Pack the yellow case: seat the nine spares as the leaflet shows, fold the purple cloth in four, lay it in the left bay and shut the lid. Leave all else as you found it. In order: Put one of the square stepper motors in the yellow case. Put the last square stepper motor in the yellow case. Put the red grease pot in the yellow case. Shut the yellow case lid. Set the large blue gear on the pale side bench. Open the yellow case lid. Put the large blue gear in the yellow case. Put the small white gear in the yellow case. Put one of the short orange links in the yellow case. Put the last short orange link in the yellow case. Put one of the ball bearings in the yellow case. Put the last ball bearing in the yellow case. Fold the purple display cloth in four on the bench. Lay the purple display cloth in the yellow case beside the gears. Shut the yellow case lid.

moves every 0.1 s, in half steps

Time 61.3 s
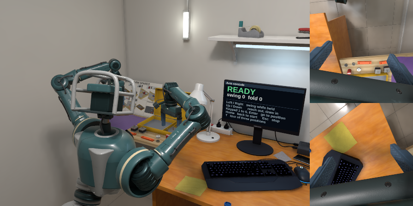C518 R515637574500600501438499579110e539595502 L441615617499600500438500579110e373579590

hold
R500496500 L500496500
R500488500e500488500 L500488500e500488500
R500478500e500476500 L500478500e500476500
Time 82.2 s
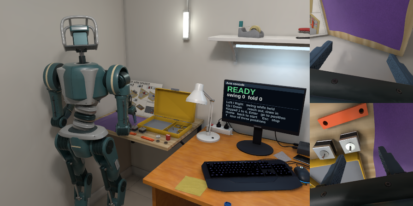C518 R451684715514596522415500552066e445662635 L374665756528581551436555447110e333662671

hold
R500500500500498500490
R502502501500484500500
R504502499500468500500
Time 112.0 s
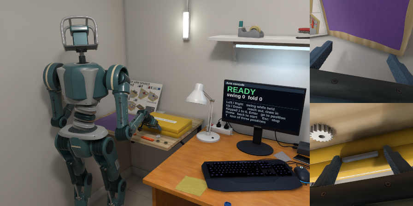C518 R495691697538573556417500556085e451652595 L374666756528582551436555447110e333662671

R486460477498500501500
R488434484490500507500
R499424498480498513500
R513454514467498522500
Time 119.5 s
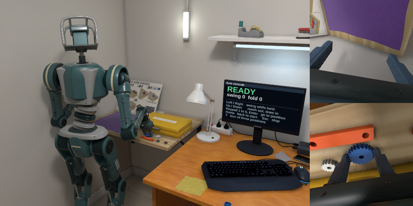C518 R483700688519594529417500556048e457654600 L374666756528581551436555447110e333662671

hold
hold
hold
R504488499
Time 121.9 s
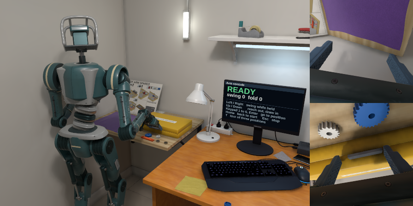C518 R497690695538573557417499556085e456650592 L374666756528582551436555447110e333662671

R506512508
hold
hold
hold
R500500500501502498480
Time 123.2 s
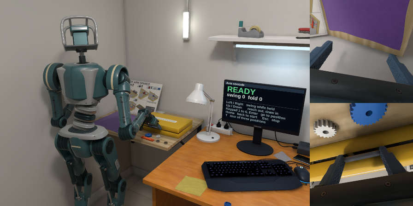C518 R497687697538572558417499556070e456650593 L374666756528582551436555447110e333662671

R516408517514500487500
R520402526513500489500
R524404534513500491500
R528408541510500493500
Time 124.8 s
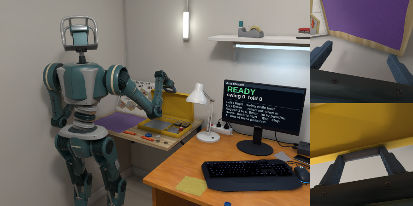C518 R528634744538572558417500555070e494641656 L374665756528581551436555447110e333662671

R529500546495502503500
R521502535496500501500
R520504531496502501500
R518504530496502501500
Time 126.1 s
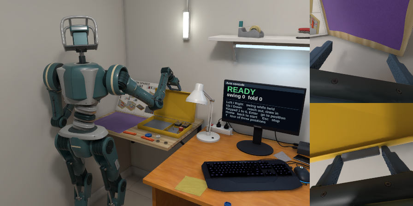C518 R536635757536577553417500556082e496633668 L374666756528581551436555447110e333662671

hold
R493490490
R482474474
R470482452
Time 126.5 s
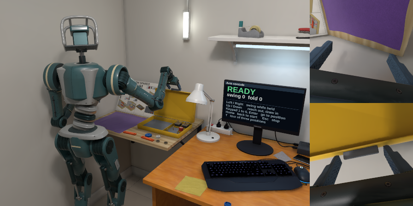C518 R534632755536577553417500556085e496633667 L374666756528582551436555447110e333662671

R456514429
R449542415
R448558412500498500500
R446566414496488499500
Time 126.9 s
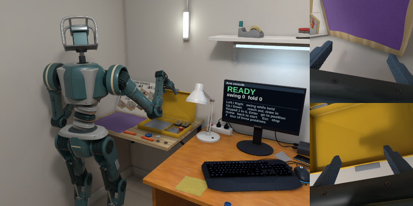C518 R524639737536576554417500556085e493644651 L374666756528582551436555447110e333662671

R441570417489472495500
R441568423484456489500
R444564432481440486500
R449556444479432486500
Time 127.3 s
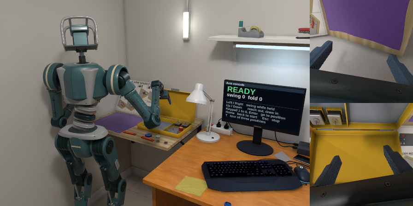C518 R512653721525580555404511526085e491648626 L374665756528581551436555447110e333662671

R453550453480432484500
R458544459480432484500
R463540462479432486500
R464538465479432486500
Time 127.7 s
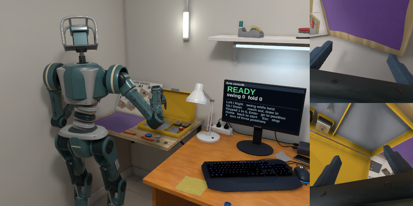C518 R503662711507586551407523473085e497640613 L374665756528581551436555447110e333662671

R466538465478432483500
R469536464478432483500
R469536464480432484500e528464496
R471536465479432486500e524470503
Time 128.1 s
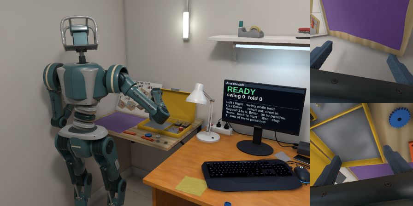C518 R495670704495593536437525427085e504631610 L374665756528581551436555447110e333662671

R471536463479432486500e526470512
R473534463480432484500e525474515
R473534465480432484500e519482520
R474532466480432484500e514490523
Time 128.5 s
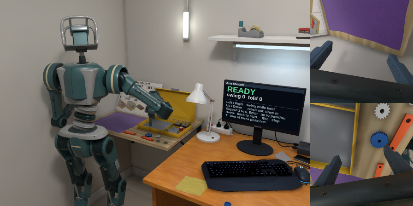C518 R489678696492598517485516402085e509626613 L374665756528581551436555447110e333662671

R475532464480432484500e508498523
R478528469483440487500
R484522477486454490500
R490514485491470493500
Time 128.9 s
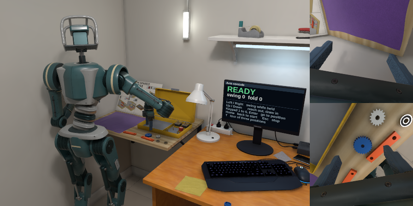C518 R484684689499600502531502405085e510626617 L374666756528582551436555447110e333662671

hold
R498502499498498499500
R500500500
hold
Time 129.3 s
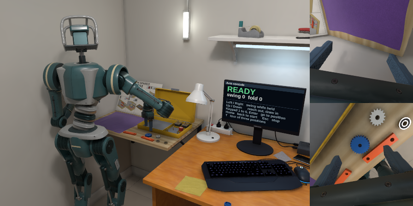C518 R483685688500600500536500407085e510626618 L374666756528582551436555447110e333662671

hold
R499512502500500500478
R497526503
R497534503
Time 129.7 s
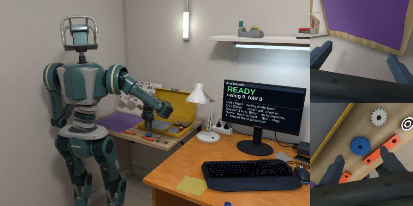C518 R483689689500600499536499407067e509627619 L374666756528582551436555447110e333662671

R497536503
R497542503
R498544501
R498538501
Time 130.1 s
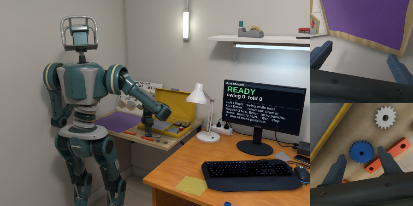C518 R482698689500600499536499407063e506631619 L374666756528582551436555447110e333662671

R500528500
hold
R500504500
R500500500
hold
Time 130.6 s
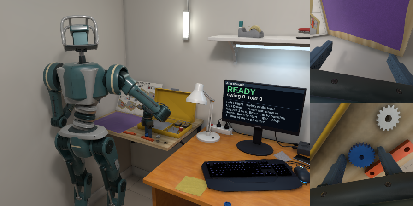C518 R482701689500600500536500407063e505632619 L374666756528581551436555447110e333662671

R500500500502500501474
hold
hold
hold
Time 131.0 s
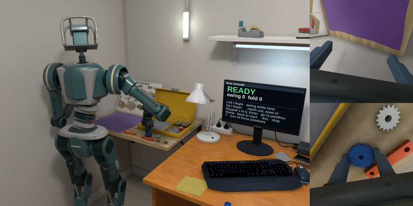C518 R482701689500600500536500407047e506632619 L374666756528581551436555447110e333662671

hold
hold
R500496500
R500472500
R504446501498502499500
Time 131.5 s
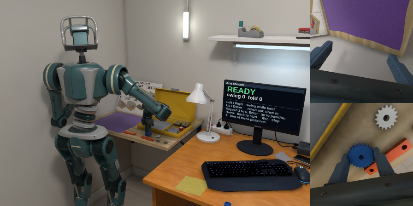C518 R483697689500600500536500407047e506631619 L374666756528582551436555447110e333662671

R515432506498506499500e515480504
R527434514500512500500e515480504
R552460523500520500500e514486510
R572486533500526500500
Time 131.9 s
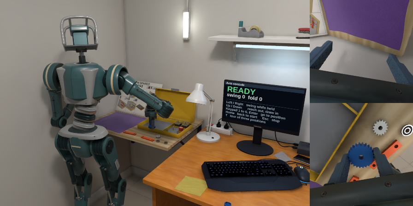C518 R491686693500600500525500403047e510627620 L374666756528581551436555447110e333662671

R581500538500530500500
R582504540500532500500
R580506540500532500500
R580504540501532498500
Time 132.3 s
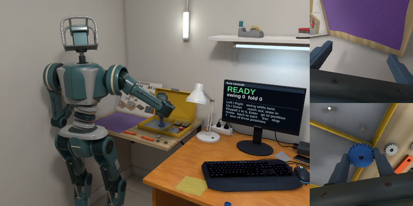C518 R509686702499600500501500400047e510628626 L374665756528581551436555447110e333662671

R583504538501532498500
R579504537501530498500
R570502532501526498500
R557502527501522498500
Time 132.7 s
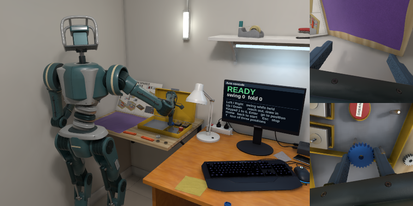C518 R525687709499600499479499402047e510629635 L374666756528581551436555447110e333662671

R533502516501512498500
hold
hold
hold
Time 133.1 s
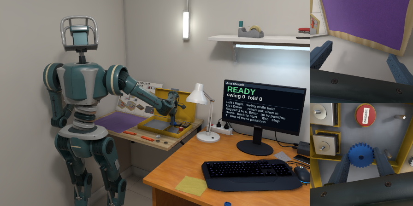C518 R528687710500600500476500403047e509629638 L374666756528581551436555447110e333662671

R502510499
R502520499
R501524498
R501524498
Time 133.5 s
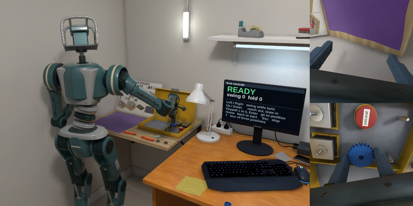C518 R528691710500600500476500403047e509630638 L374666756528582551436555447110e333662671

R500528500
R499532502
R500532500
R500528500
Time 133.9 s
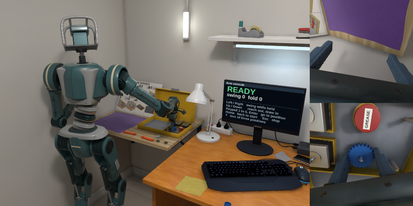C518 R528698710500600499476499403047e507632639 L374666756528582551436555447110e333662671

R500516500
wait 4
R501502498
hold
hold
R500502500500500500510
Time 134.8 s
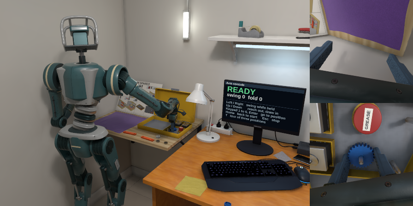C518 R528699710500600500476500403047e507633639 L374666756528581551436555447110e333662671

R500502500500500500509
hold
hold
R501488498
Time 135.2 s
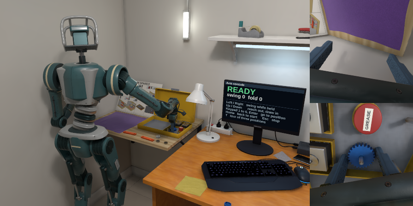C518 R528700710500600500476500403056e507633639 L374666756528581551436555447110e333662671

R501468498
R498446499
R495432496500502500500
R479438479500508500500
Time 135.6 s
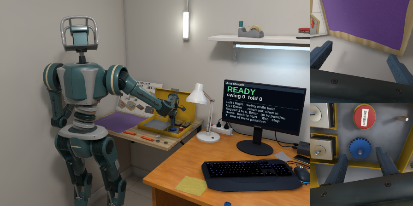C518 R528689709500600500476500403056e509630637 L374666756528581551436555447110e333662671

R453462453500516500500e506490443
R434486433499522502500e499494425
R425500427499526502500e495492422
R424506424499526502500e493490423
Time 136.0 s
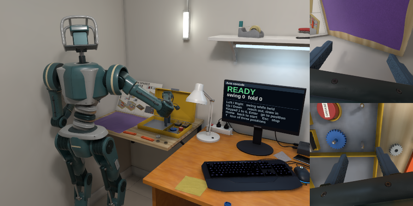C518 R515684697500600500461500408056e510627622 L374665756528581551436555447110e333662671

R424508424499526502500e490488426
R432506433499524502500e487490438
R450504450498518501500
R469504470500510500500
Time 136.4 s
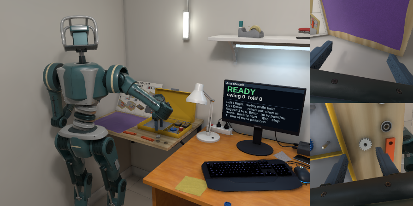C518 R501685683500600500446500416056e508625608 L374665756528581551436555447110e333662671

R487502488500504500500
hold
hold
hold
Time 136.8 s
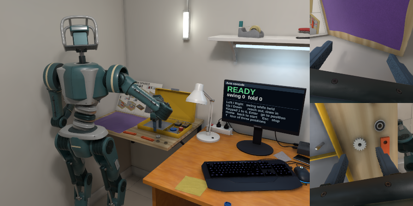C518 R500685681500600500444500417056e507625607 L374666756528582551436555447110e333662671

R502522501500500500491
R503546503
R503558505
R503558505
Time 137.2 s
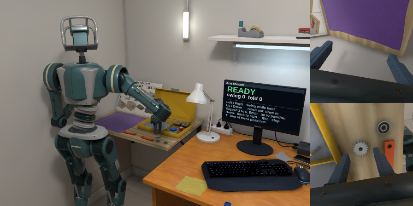C518 R500693682500600500444500417047e505628608 L374666756528582551436555447110e333662671

R502546501
R500532500
R500516500
hold
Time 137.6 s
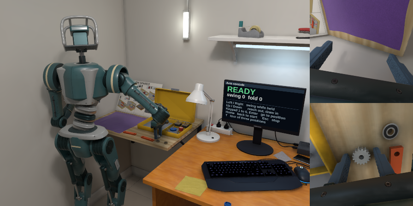C518 R500701682500600500444500417047e503631608 L374666756528582551436555447110e333662671

R500500500
hold
R500500500500500500474
hold
hold
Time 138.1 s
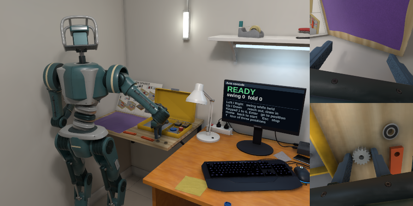C518 R500701682500600500444500417034e503631608 L374666756528581551436555447110e333662671

hold
hold
hold
R500496500
R500472500
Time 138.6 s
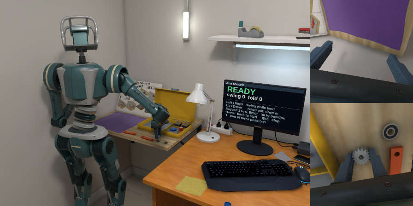C518 R500700682500600500444500417032e503631608 L374666756528581551436555447110e333662671

R502448501
R510434509
R521434523
R540458541e512500537
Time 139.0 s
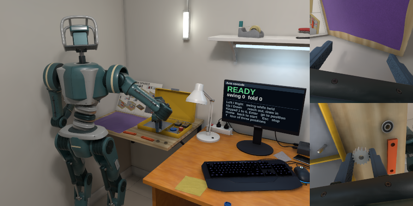C518 R502687684500600500444501417032e508626610 L374665756528581551436555447110e333662671

R557488556
R563502562
R563504562
R563504562
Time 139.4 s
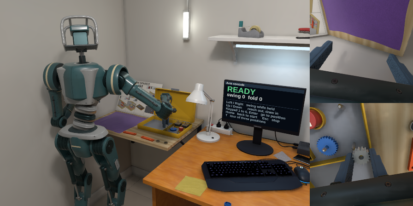C518 R515686697499600500444499417032e509629622 L374666756528582551436555447110e333662671

R562504561
R555504555
R546504544
R526502526
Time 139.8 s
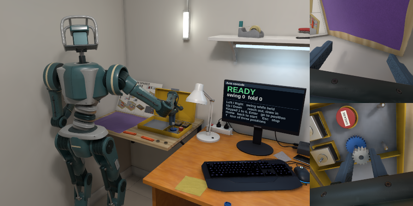C518 R527687709499600500445499417032e508631636 L374666756528582551436555447110e333662671

R508500509
hold
hold
R500510500
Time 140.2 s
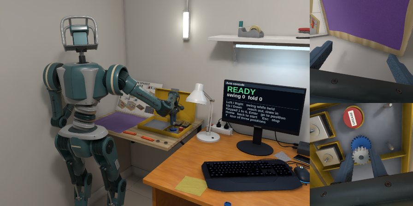C518 R528687710500600500445500417032e508631637 L374666756528581551436555447110e333662671

R500522500
R500528500
R500528500
R500530500
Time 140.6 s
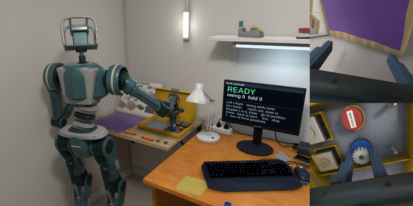C518 R528692710500600500444500417032e507632638 L374666756528582551436555447110e333662671

R500530500
R500520500
hold
hold
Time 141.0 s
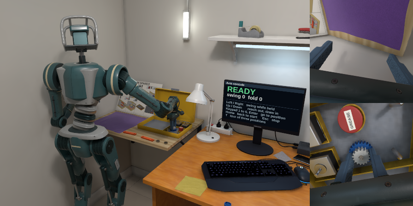C518 R528696710500600500445500417032e506633639 L374665756528581551436555447110e333662671

R500502500500500500510
R500502500500500500508
hold
hold
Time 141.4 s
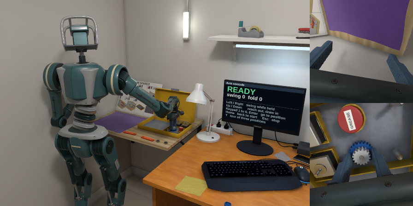C518 R528697710500600500445500417040e506633639 L374666756528581551436555447110e333662671

R500496500
R500474500
R496450499
R472440496
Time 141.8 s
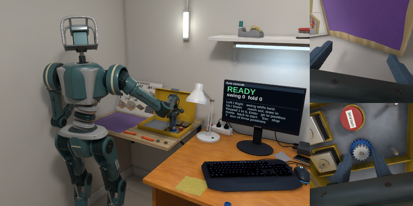C518 R528691710500600500445500417040e508632638 L374666756528582551436555447110e333662671

R442444492500498500500
R412468489498496499500
R389492487498494501500
R380504484499494502500e475530485
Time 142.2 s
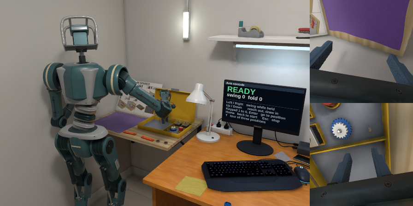C518 R510683708501600500447500415040e507633633 L374666756528582551436555447110e333662671

R380504484
R379504486499496502500
R379504486499494502500
R380504484499494502500
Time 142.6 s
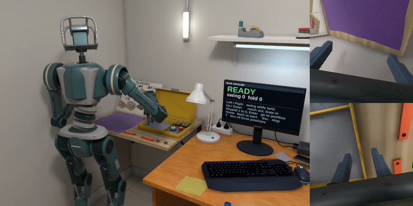C518 R483684705500600500450500414040e501640632 L374666756528582551436555447110e333662671

R382504485500494500500
R382504485500494500500e466530526
R385502486e470524531
R406502488499496502500e482512532
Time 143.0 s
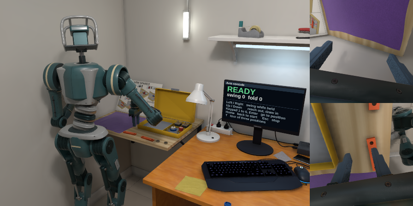C518 R457685701500600500453500412040e493646637 L374666756528582551436555447110e333662671

R434502492e488506528
R466502496e492504514
hold
R500500500
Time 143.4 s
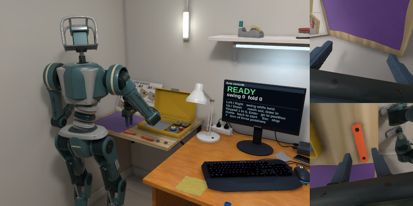C518 R448685700500600500454500411040e491647641 L374665756528581551436555447110e333662671

hold
R500504500500500500496
R499524502
R497546503500502500500
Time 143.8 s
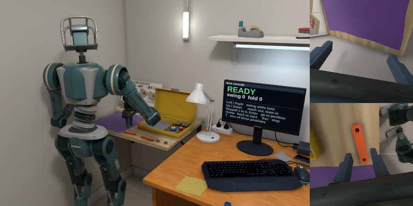C518 R448689701500600500454500411036e491647640 L374666756528581551436555447110e333662671

R497558503
R499558502
R499544502
R500530500
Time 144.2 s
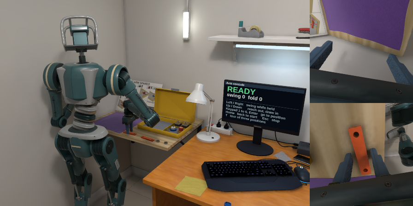C518 R448700701500600500453500412036e489649638 L374666756528582551436555447110e333662671

R500516500
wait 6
R499500502
hold
hold
